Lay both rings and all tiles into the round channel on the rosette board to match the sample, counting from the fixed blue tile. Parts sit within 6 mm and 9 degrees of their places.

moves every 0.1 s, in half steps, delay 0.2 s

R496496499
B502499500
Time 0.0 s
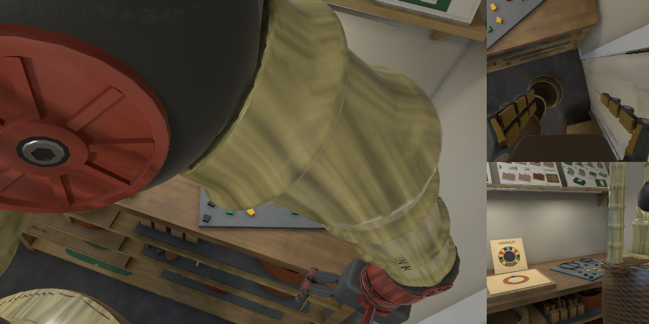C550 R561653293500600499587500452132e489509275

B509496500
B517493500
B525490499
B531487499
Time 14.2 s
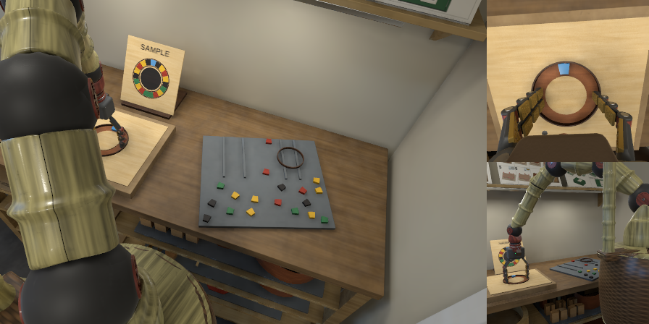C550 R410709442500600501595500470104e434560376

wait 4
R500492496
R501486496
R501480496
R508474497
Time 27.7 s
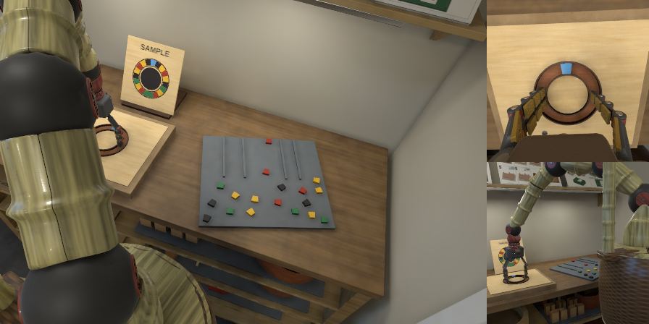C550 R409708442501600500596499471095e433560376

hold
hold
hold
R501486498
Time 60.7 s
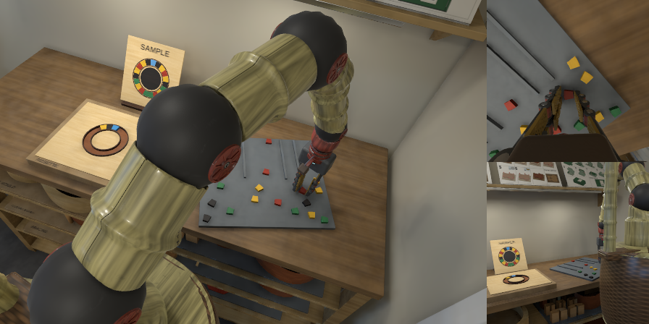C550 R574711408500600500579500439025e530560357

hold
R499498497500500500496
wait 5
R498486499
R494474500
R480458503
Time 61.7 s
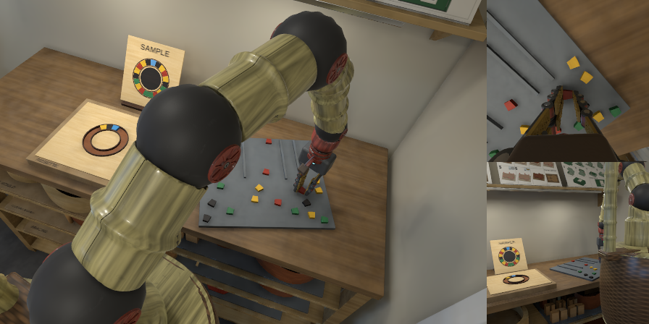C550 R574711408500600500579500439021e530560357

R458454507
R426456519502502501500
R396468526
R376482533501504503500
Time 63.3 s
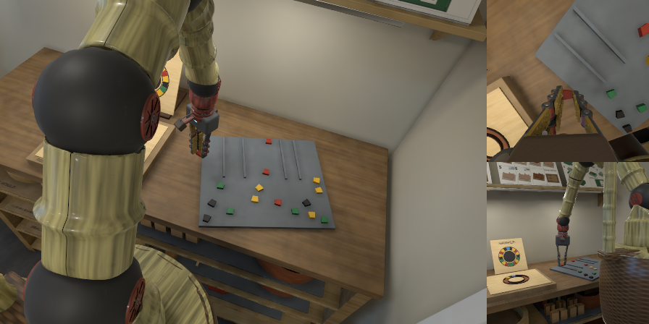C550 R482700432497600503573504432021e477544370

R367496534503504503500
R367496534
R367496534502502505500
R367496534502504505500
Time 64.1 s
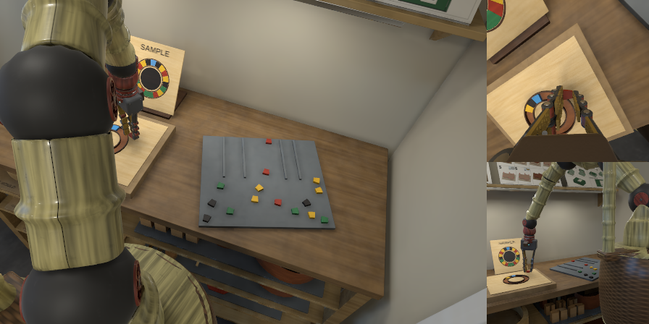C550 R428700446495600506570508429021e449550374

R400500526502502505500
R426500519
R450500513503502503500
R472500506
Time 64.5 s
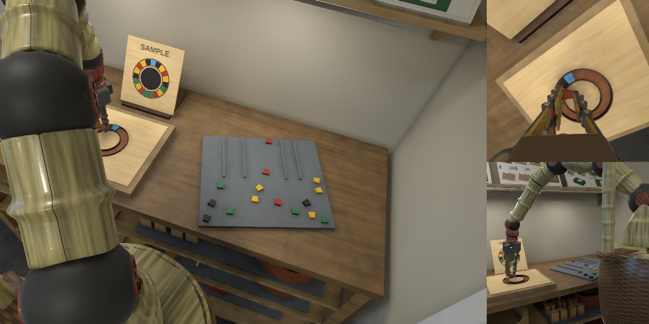C550 R405701452494600507568509427021e435557376

R487498501
Re492512516
hold
hold
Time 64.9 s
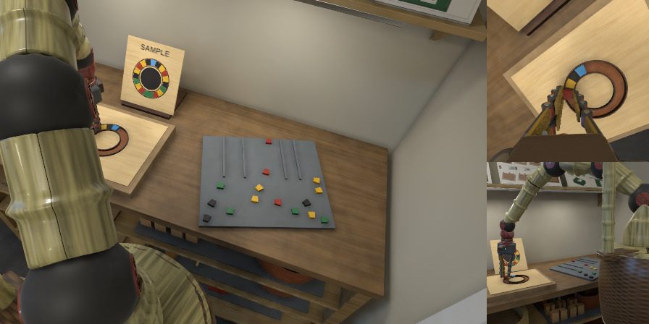C550 R399702453493599508567510427021e431560376

R501498496
hold
hold
hold
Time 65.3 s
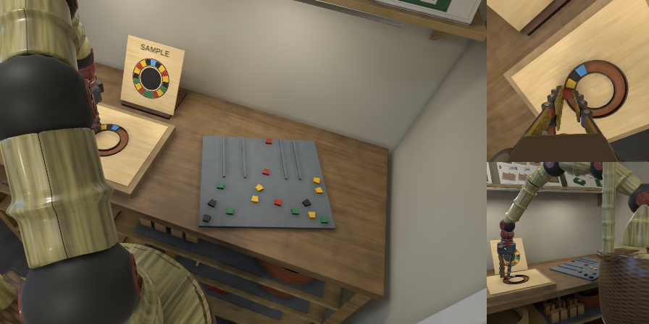C550 R399702453493599508568510427021e431560376

hold
hold
R503496497
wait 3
R502500494
R502504494
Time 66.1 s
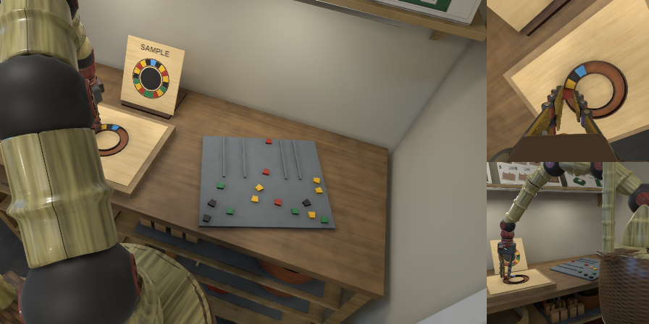C550 R399702453493599508568510427021e432559376

R501506496500502500500
R501504496
R502500494
R505498493500500500500
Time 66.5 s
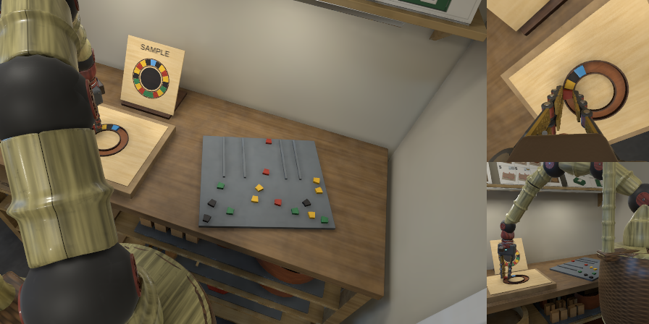C550 R400704453493599507567510426021e431561377

R504496495495504496500
R503498499492506493500
R502500501488506491500
R502502501490506492500
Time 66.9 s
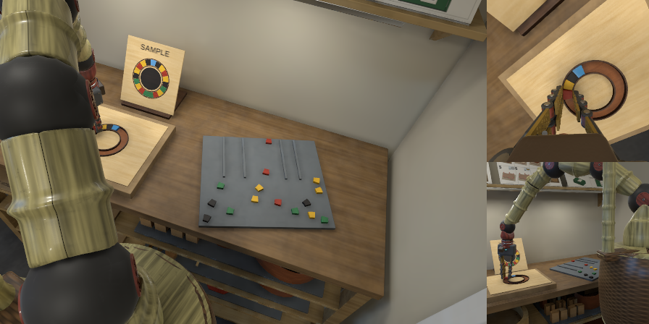C550 R400704453496600504565506425021e431562378

hold
hold
R501494496500500500500
hold
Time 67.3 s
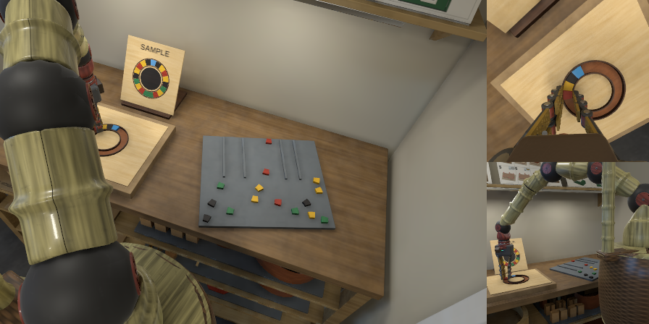C550 R400705454500600500563500423021e429566379

R501496496
R501496496500500500511
hold
hold
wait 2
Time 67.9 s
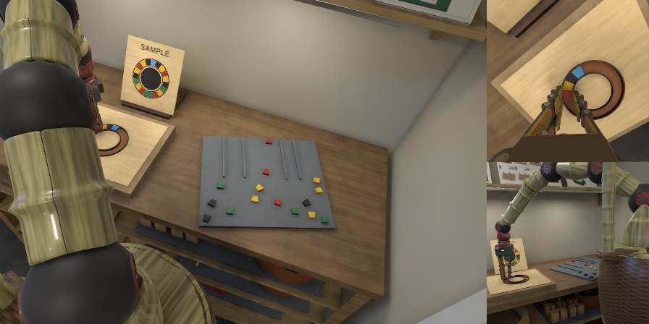C550 R400705454500600500563500423021e429566379

hold
hold
hold
hold
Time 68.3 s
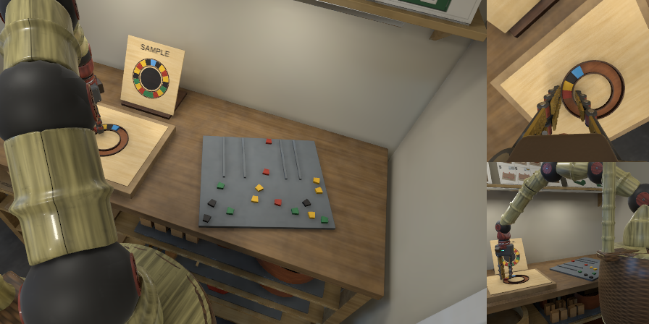C550 R400705454500600499563500423032e429566379

hold
R501492496
R504488495500498500500
R519484490500492500500
R538484480502482501500
R568484468502468501500
R594488457500454500500
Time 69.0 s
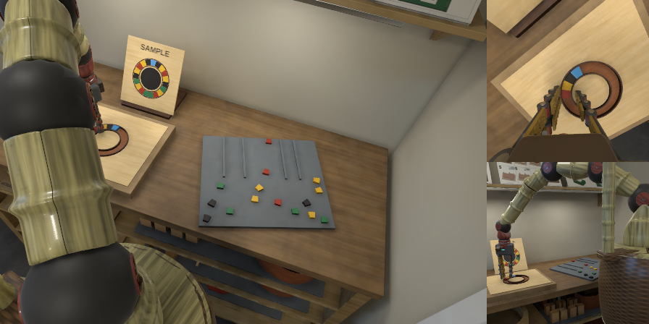C550 R401704453500600499565499424032e430564379

R613490452500444500500
R620494446500440500500
R622496444501440498500
R622498444501440498500
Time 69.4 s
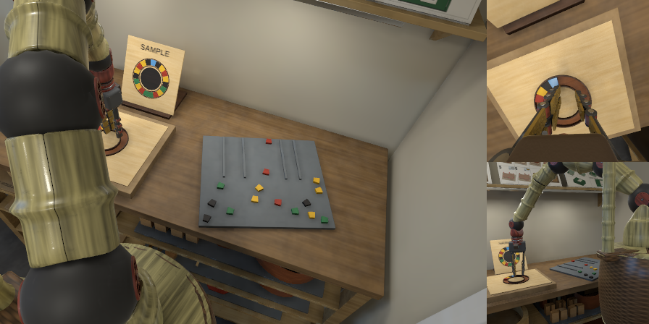C550 R420702445499600500585501448032e440554376

R622498444499438497500
R622496444499438497500
R622496444499438497500
R623496443501438498500
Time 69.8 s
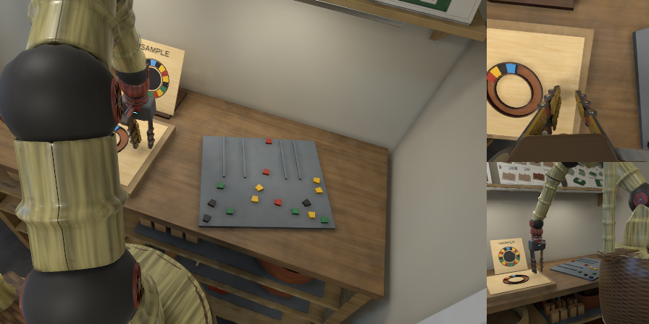C550 R446702434499600500600501490032e455546373

R625498443501438498500
R624498445499438497500
R624498445499438497500
R622496444499438497500
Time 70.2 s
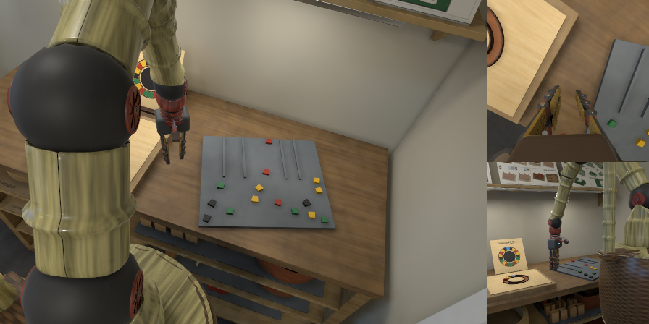C550 R475702421499600500591501540032e474541367

R622496444501440498500
R622498444501440498500
R624500445499440497500
R620504446499440497500
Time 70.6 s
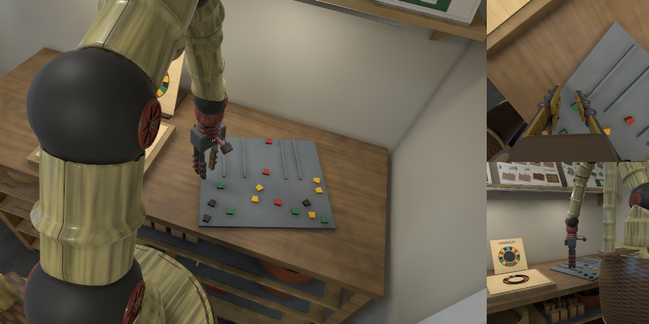C550 R501702410499600500565501576032e491539362

R609510452499446497500
R593516459501454498500
R571516467501464498500
R550516476499474497500
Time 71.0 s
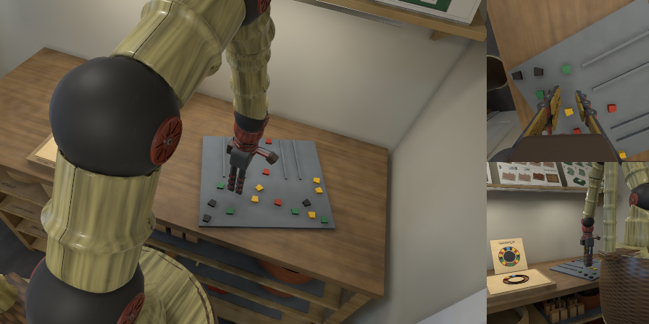C550 R525704400499600500529501596032e506541357

R528512487500486496500
R513508494501494498500
R503502497501498498500
hold
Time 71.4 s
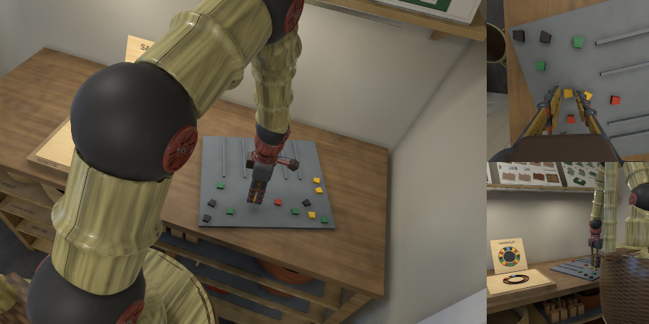C550 R534707396499600500513500599032e511544356

hold
hold
hold
hold
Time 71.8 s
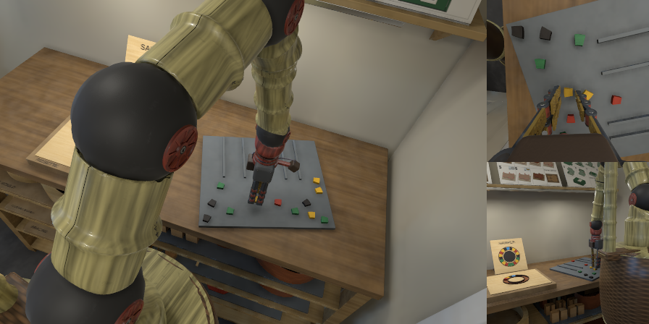C550 R534708396500600500512500599032e510544356

R500498500
hold
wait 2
R499504497500498500500
R499510497
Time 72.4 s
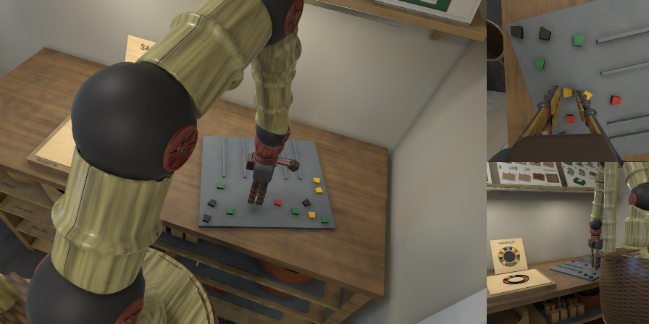C550 R534708396500600500512500599032e510544356

R499512497
R501510498
hold
hold
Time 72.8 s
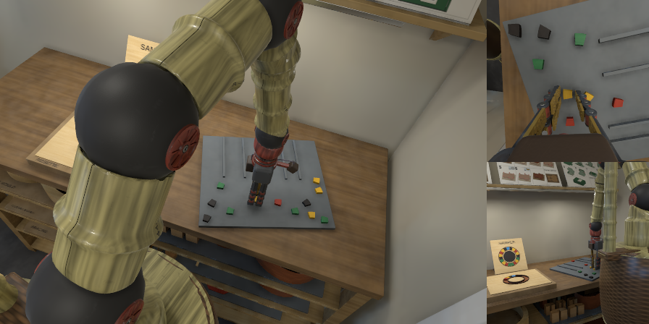C550 R534710396500600500511500599032e511546357

hold
hold
R501498498500500500486
R501498498
hold
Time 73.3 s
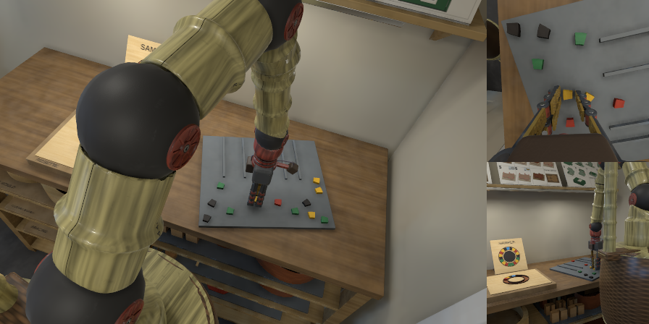C550 R534711396500600500511500599032e511547358

hold
hold
hold
hold
